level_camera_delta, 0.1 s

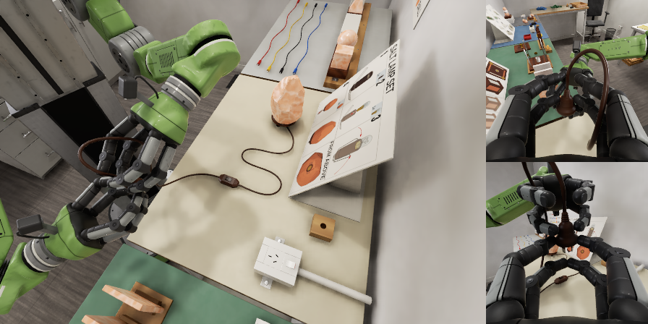R -206 363 194, 81 -14 57, 58 3 -81, 28, tips 19 -22 147, 18 22 146, -18 6 142, -18 -6 142. L -208 306 193, -60 41 -69, -74 7 67, 19, tips 18 18 147, 18 -17 147, -18 -18 147, -18 18 147. Base. Camera 590, -3 82 58, 100 4 0

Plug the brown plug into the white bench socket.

R500500500500500500485t501517494i495475490m500493497r500506497 L500500500500500500489t500494500i500506500m500505500r500496500 B500500500
